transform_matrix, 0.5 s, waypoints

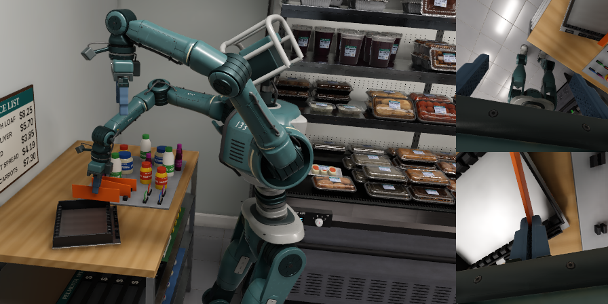R 544 -251 102, 13 -6 -99, -37 -93 0, 3. L 481 124 520, 0 0 -100, 0 -100 0, 110. Base. Camera 573 1338 850, -29 -89 -35, -96 28 7
right matrix: 0.919 -0.371 0.134 0.544 -0.367 -0.928 -0.056 -0.251 0.145 0.002 -0.989 0.102; gripper: 0.003
left matrix: 1.000 0.000 0.000 0.481 0.000 -1.000 0.000 0.124 0.000 0.000 -1.000 0.520; gripper: 0.110
base: 0.000 0.000 0.000

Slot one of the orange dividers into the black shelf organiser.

right matrix: 0.987 -0.055 0.153 0.579 -0.054 -0.999 -0.008 -0.148 0.153 0.000 -0.988 0.093; gripper: 0.000
